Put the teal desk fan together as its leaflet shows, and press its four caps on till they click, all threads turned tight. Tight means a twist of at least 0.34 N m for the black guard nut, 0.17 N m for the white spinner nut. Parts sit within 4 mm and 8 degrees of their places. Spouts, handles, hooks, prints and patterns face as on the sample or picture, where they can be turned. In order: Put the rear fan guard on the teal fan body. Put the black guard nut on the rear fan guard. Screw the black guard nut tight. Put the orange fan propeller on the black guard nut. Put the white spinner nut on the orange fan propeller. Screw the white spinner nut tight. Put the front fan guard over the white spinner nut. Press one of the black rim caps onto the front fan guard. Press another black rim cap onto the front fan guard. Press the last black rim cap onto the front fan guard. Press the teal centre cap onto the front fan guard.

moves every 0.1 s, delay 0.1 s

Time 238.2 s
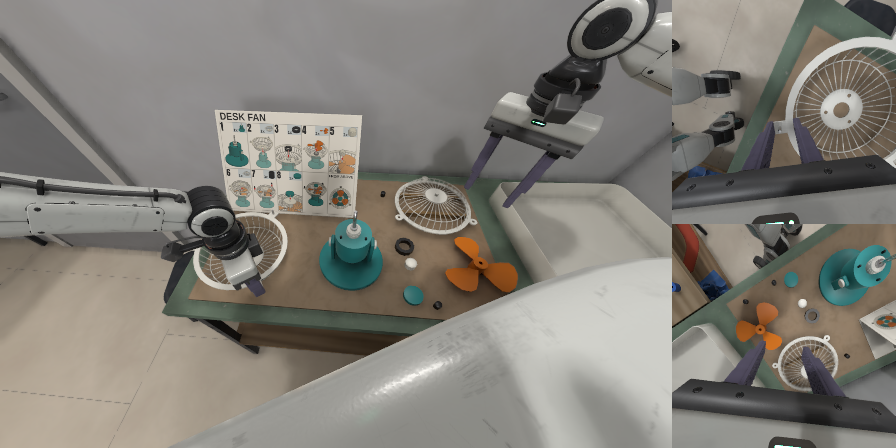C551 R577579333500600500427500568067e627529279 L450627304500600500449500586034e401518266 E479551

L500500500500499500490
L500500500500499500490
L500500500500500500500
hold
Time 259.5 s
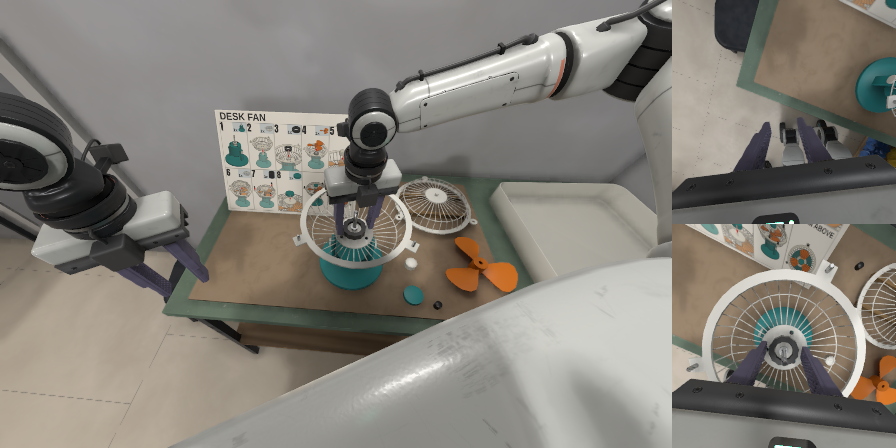C551 R509601329497600508594500533063e583512316 L434589288500600500591500542048e378511238 E479551

R500500500499441499500
R500500500500441499500e502503500
R500500500500441499500
R500499500500441499500
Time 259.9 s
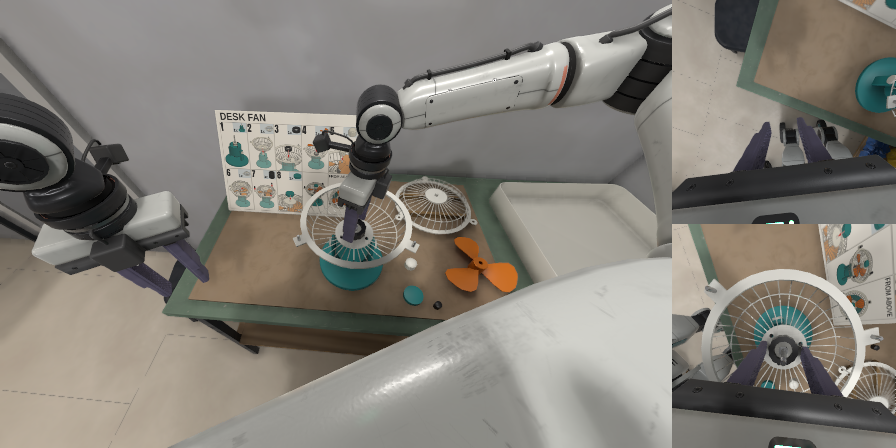C551 R509602329494600502534500594063e585515316 L434589288500600500591500542048e378511238 E479551

R500500500500441498500e497503502
R500500501501441499500
R500500500501441499500
R500500500501441499500e493502503
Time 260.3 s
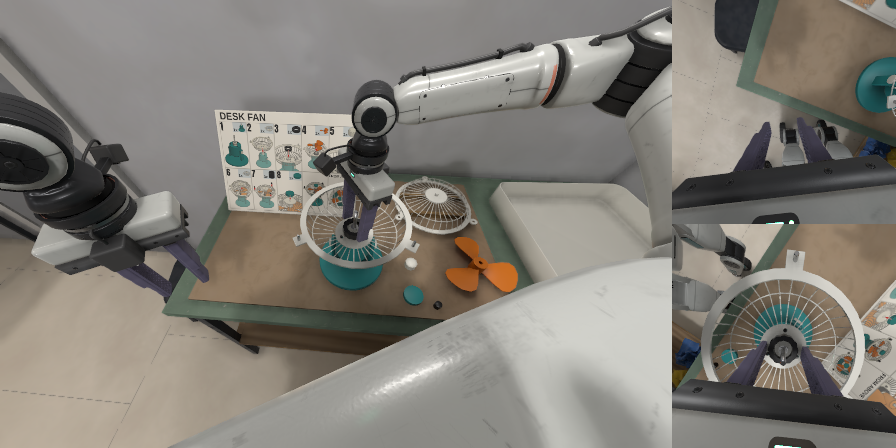C551 R509601329496600498458500591063e584517317 L434589288500600500591500542048e378511238 E479551

R500500500501441499500
R500500500501442500500e497500501
R500500500501442500500
R500500500502441500500
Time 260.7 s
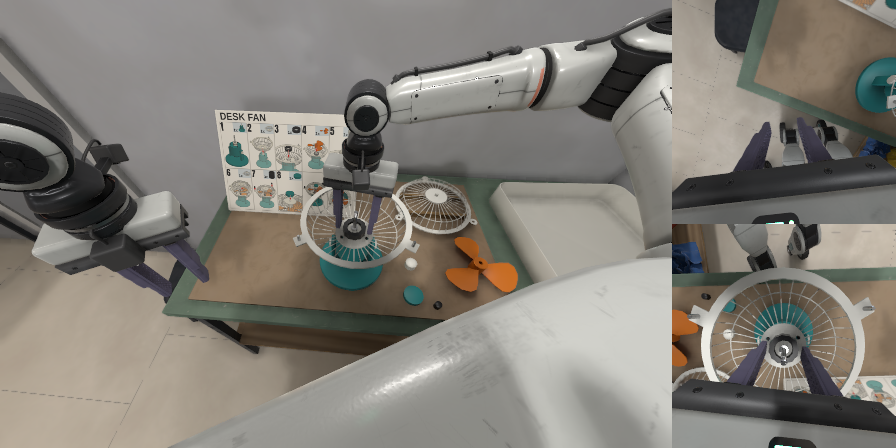C551 R509601329500600497401500515063e582518318 L434589288500600500591500542048e378511238 E479551

R500500500501441501500e499503501
R500500500501441501500
R500500500501443501500e501502500
R500500500501453501500
